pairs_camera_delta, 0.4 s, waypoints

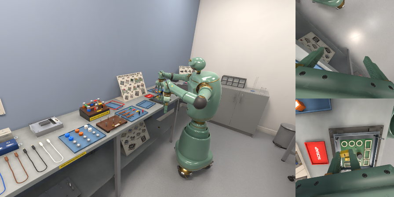R 148 -95 1706, -6 92 39, 88 23 -41, 23. L 148 87 1181, -7 93 37, -7 36 -93, 110. Base. Camera 627, 7 -93 -37

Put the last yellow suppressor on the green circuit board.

R: position x=-11 y=+35 z=-17 rotation rx=-1.6 ry=+8.5 rz=+3.5 grip=-23 | L: position x=+0 y=+0 z=+0 | base forward=+0 left=+0 turn_left=+0.0
